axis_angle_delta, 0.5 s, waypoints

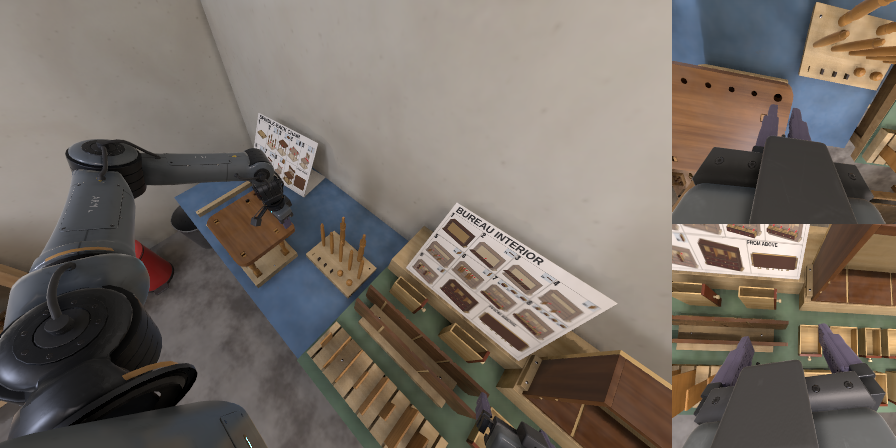R 410 -248 386, 60 -3 -80, 19 -97 18, 94. L 404 525 275, 9 1 -100, 0 -100 -1, 19. Base. Head 46 57. Camera 209 50 997, 38 39 -84, 72 -69 0

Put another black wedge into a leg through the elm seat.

right position: 0.0 0.0 0.0
left position: 3.2 -9.7 -7.5; rotation: -0.94 0.08 -0.32 0.2
base: 0.0 0.1 0.0
head: 0.1 0.0
